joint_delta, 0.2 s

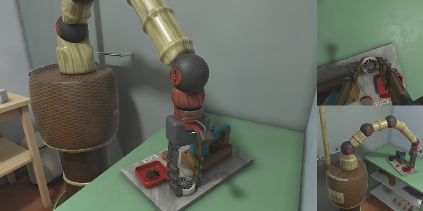R joints 38 49 18 67 0 45 -164, 598 -448 43, 0 0 -100, -81 -58 0, 50. Torso joints 261. Camera 652 -919 432, -23 90 -36, 97 24 -2

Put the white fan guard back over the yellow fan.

R500480496509500514500497
